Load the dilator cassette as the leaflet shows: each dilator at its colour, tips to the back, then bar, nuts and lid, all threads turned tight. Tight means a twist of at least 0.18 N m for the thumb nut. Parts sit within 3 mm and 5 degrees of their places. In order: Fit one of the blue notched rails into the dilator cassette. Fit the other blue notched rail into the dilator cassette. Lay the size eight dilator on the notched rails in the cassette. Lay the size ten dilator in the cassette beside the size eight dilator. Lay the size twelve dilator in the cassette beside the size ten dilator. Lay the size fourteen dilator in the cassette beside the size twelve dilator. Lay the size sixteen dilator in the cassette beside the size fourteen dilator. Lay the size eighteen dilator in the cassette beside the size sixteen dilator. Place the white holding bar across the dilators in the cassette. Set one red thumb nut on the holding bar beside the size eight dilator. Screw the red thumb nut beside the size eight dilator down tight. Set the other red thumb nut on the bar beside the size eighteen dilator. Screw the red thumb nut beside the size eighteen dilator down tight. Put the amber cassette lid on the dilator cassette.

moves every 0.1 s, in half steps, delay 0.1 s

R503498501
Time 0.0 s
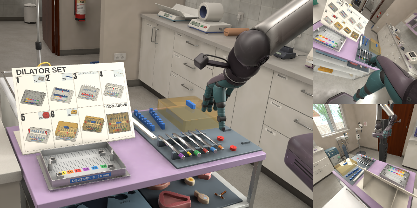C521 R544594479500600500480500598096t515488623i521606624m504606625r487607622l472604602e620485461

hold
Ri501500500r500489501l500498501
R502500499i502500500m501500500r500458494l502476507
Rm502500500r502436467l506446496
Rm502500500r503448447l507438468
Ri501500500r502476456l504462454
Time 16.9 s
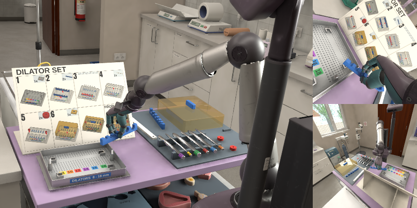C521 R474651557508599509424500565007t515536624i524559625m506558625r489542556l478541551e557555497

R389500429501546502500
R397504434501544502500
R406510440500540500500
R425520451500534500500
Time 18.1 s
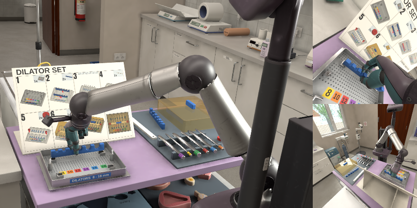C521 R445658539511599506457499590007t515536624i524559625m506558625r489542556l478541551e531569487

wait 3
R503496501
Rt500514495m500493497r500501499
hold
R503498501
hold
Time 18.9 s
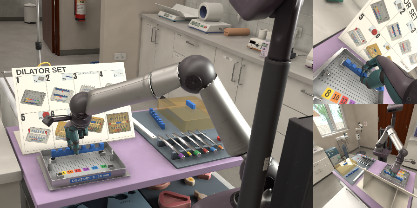C521 R445658539511599506457499590007t515536624i524558625m507558626r490543556l478541551e531569487

hold
R503502501
R503504501501500502500
R503506501
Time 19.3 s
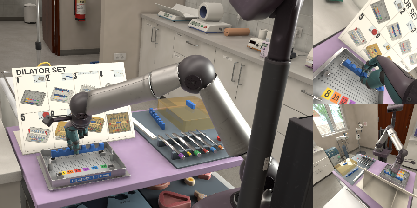C521 R445658539511599506457499590007t515536624i524558625m507558626r490543556l478541551e531569487

R503506501502500503500
R503506501
R503508501
R503512501
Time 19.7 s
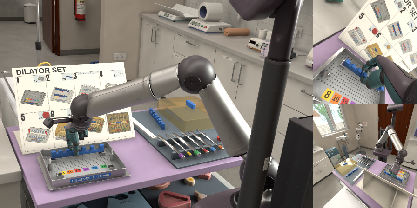C521 R445660540509599507457498590007t515536624i524558625m507558626r490543556l478541551e531569487

R503516501
R502516499
R503514498
hold
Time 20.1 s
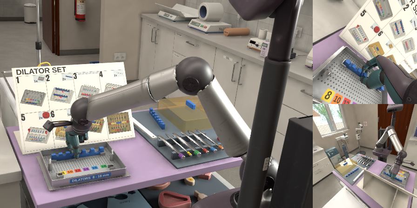C521 R445663540509599507457498590007t515536624i524558625m507558626r490543556l478541551e529570487

hold
Rt502514496i499493497
hold
hold
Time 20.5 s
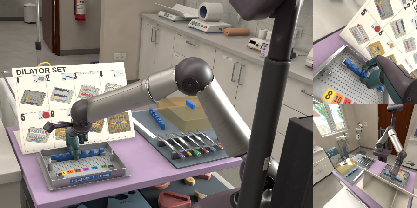C521 R445663540509599507457498590007t515536624i524558625m507558626r490543556l478541551e529570487

R502500499t501507498i499496499m499496499
Rt499500500i500500501m500499500
Rt500498500i500502500m500502500
Rt500496500i500504500m500504500
Rt500496499m500504499
Ri500503500
Ri500503500
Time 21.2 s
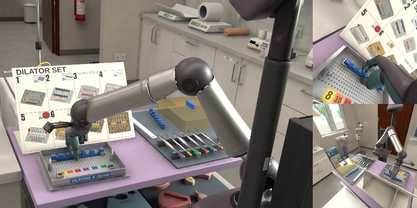C521 R445663540509599507457498590015t515532624i524561625m507563625r490543556l478541551e529570487

hold
R503488501i500503500
R503470501i500503501
R503442501i500501500r500499501l500499501
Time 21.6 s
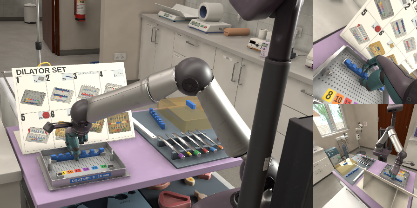C521 R445663540509599507457498590018t515531624i524564625m507563625r490543556l478541551e530570487

R506412501i500499500r500499502l501498503
R523400514498492501500i500498500r500498506l501498505
R548400533498480501500r500499504
R575422556498468501500
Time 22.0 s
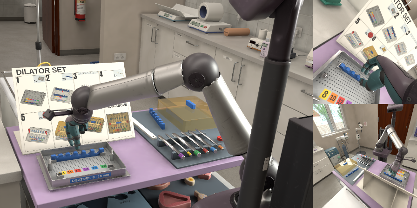C521 R446649541509599507455498589018t515531624i524564625m507563625r490541560l479539555e538564489

R595448572498460501500r500498503l500500502
R603474581497454502500r500498503
R608488585497452502500r500499503l500500502
R605496587498452504500r500500502
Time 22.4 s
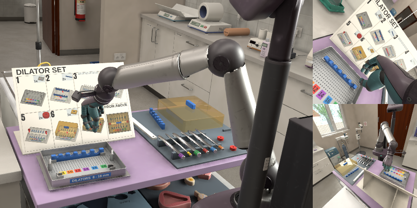C521 R462640553506600507435499576018t515531624i524563625m507563625r490539563l478539557e555556496

R601498589497452502500l501500502
R595498591497452502500r500501502
R593498595497452502500
R589498600498452501500
